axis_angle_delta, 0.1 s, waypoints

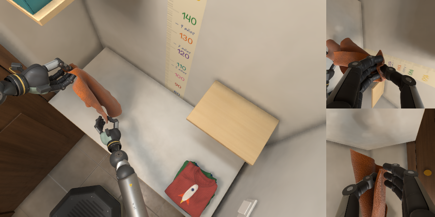R 633 119 198, 41 85 -34, -90 43 -1, 11, tips 0 -15 144, 23 14 146, 0 15 146, -23 15 146. L 655 186 563, 81 -1 -59, 59 -1 81, 3, tips 0 8 142, 23 -4 144, 0 -13 147, -23 -5 145. Base. Camera 560 -288 1176, 28 21 -94, 62 -79 1

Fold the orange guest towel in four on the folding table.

right position: 0.0 0.0 0.0; rotation: -0.77 -0.41 0.49 0.7; gripper: 1.4; thumb: 0.0 0.1 0.0; index: 0.0 0.0 0.0; middle: 0.0 0.0 0.0; ring: 0.0 0.0 0.0
left position: 0.0 0.0 0.0; rotation: 0.15 0.46 -0.88 0.2; gripper: 0.0; thumb: 0.0 -0.9 -0.4; index: 0.0 0.1 0.0; middle: 0.0 1.1 -0.4; ring: 0.0 0.3 -0.1
base: 0.0 0.0 0.0
